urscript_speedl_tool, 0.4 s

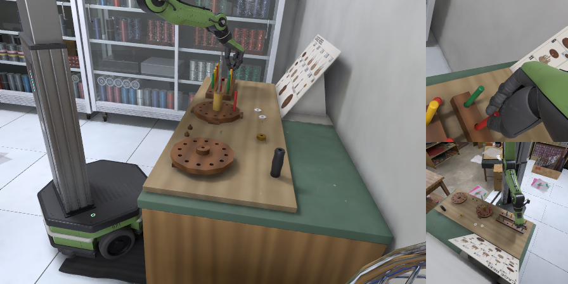R 111 326 1332, 0 100 0, 89 0 45, 0, tips 16 38 124, 24 53 125, 5 53 125, -10 40 59. Base. Camera 1169, 3 48 88, 100 -7 0

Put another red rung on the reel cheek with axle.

speedl(in_tool([0.000, 0.001, -0.074, 0.00, 0.00, 0.00]), a=5)
rq_move(255)
set_thumb([0.000, 0.003, 0.000])
set_index([0.000, 0.000, 0.000])
set_middle([0.000, 0.000, 0.000])
set_ring([0.000, 0.003, -0.004])
set_base([0.000, 0.000, 0.000])
